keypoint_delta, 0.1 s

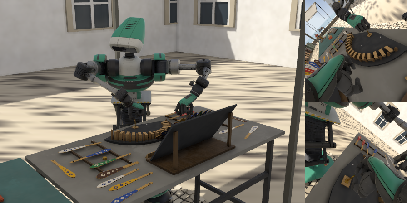R -107 689 1985, 4 99 12, 76 -11 64, 2, tips 17 33 106, 19 57 109, 7 44 69, -10 41 61, -21 40 55. L 175 651 1924, 0 100 -1, 94 0 35, 17, tips 17 -25 107, 17 -69 108, 6 -43 74, -10 -40 66, -21 -39 60. Base. Camera 757, 0 28 96, 100 1 0

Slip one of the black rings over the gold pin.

R499477499488501491512498511t499490501i498512499m500500504r500500502l500500502 L556495519506499500496499501t500500500i500500500m500500500r500500499l500500500 B500500500
